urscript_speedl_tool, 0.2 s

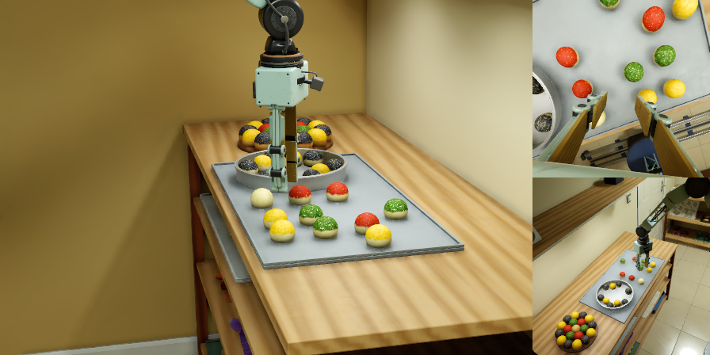R 27 526 1828, 1 100 1, -32 1 -95, 63. Base. Camera 630, -1 28 96, 100 2 0

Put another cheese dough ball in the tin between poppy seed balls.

speedl(in_tool([0.058, 0.225, 0.007, 0.04, 0.01, 0.17]), a=5)
rq_move(164)
set_base([0.000, 0.000, 0.00])
